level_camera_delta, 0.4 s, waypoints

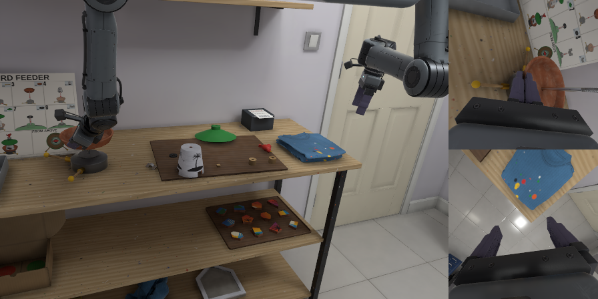R 514 344 1239, -15 99 5, 20 -2 98, 94. L -439 456 1014, -62 64 46, 11 -51 85, 7. Base. Camera 576, 3 40 91, 100 -7 0

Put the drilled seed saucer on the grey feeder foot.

R500500500 L501544501501500500493
